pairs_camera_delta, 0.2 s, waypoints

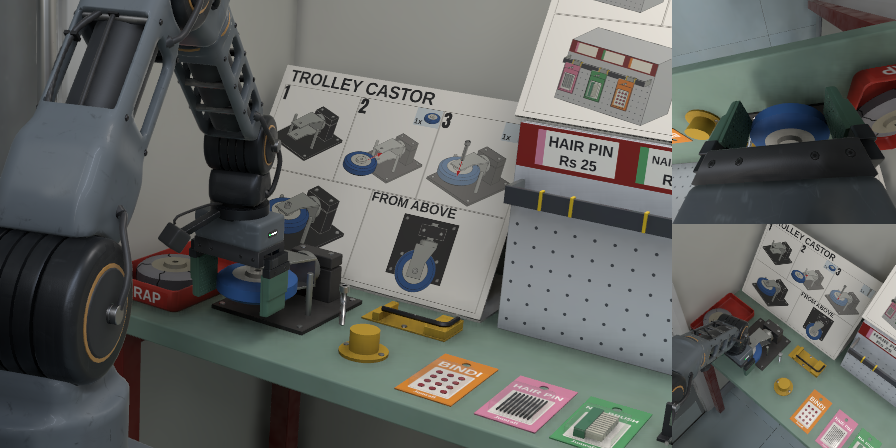R -118 83 1355, -5 94 32, -85 -21 49, 90. Camera 1342, 6 -96 -28

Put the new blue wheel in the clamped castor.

position x=+3 y=-3 z=+5 rotation rx=-1.0 ry=-0.3 rz=+0.8 grip=-19
